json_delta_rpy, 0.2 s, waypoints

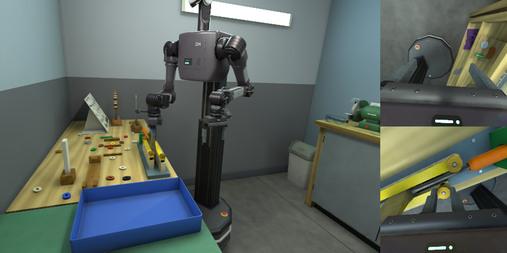R 388 -40 883, 0 0 -100, -76 -65 0, 25. L 222 241 911, 0 0 -100, 93 -36 0, 110. Base. Camera 1120 819 1252, -75 -62 -26, -65 76 5

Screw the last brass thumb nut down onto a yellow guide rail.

{"right": {"position": {"x": -0.4, "y": 0.0, "z": 0.4}, "rotation": {"roll": -0.1, "pitch": 0.0, "yaw": -25.5}, "grip": 0.00}, "left": {"position": {"x": -0.2, "y": -0.3, "z": 0.2}}}
